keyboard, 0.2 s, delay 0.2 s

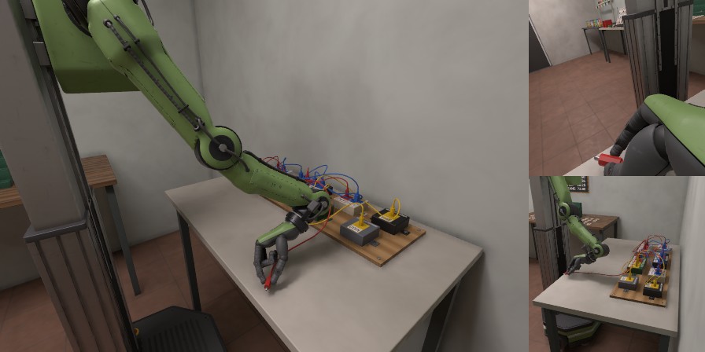R 0 430 457, -9 72 -69, -99 4 16, 1, tips 16 36 124, 16 59 125, 7 45 63, -10 39 58. Base. Camera 1258, -1 36 93, 100 2 0

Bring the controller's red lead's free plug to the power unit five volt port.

> d34 r13 w5 k1 e3 l12 x1
